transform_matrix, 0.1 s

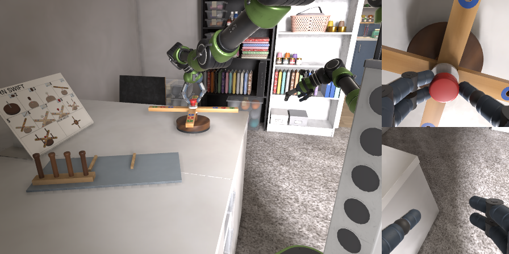R 482 -330 145, 68 -18 -71, -26 -97 0, 59, tips 0 -39 145, 12 37 146, -12 37 146. L 719 101 143, 0 0 -100, -39 -92 0, 29, tips 0 24 144, 12 -22 146, -12 -23 146. Base. Camera -390 728 511, 81 -45 -37, -49 -87 -1
right matrix: 0.682 -0.259 0.684 0.482 -0.183 -0.966 -0.183 -0.330 0.708 -0.001 -0.706 0.145; gripper: 0.059; thumb: 0.000 -0.039 0.145; index: 0.012 0.037 0.146; middle: -0.012 0.037 0.146
left matrix: 0.921 -0.389 0.000 0.719 -0.389 -0.921 0.002 0.101 -0.001 -0.001 -1.000 0.143; gripper: 0.029; thumb: 0.000 0.024 0.144; index: 0.012 -0.022 0.146; middle: -0.012 -0.023 0.146
base: 0.000 0.000 0.000

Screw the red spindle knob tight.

right matrix: 0.681 -0.259 0.685 0.482 -0.183 -0.966 -0.182 -0.330 0.709 -0.001 -0.705 0.146; gripper: 0.060; index: 0.012 0.038 0.146; middle: -0.012 0.038 0.146
left matrix: 0.997 0.073 -0.001 0.720 0.073 -0.997 0.003 0.101 -0.001 -0.003 -1.000 0.143; gripper: 0.032; thumb: 0.000 0.025 0.144; index: 0.012 -0.023 0.146; middle: -0.012 -0.024 0.146
base: 0.000 0.000 -0.001
